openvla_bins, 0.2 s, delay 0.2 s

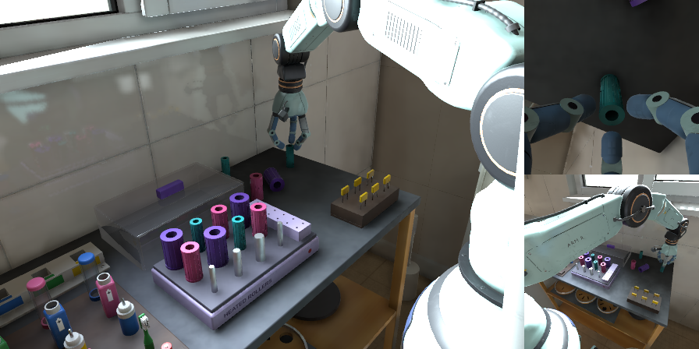R 75 -86 1116, 3 86 52, -72 -34 60, 30, tips 0 -23 146, 19 11 146, -20 12 146. Base. Camera 1272, -5 -89 -46

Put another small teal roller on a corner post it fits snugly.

128 128 128 128 128 128 25 128 130 129 127 128 130 128 128 130 128 128 128
